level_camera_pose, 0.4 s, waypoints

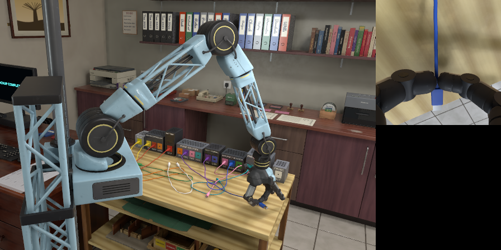R 330 723 1182, 4 100 3, 85 -5 53, 0, tips 0 -14 157, 30 114 166, 0 9 160, -30 114 166. Base. Camera 1565, 1 31 95, 100 -4 0
R583681546504600503585495553000t500500500i500500500m500500500r500500500 B500500500

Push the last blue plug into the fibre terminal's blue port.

R576669557503600503561495579000t500503499i500499500m500495497r500499500
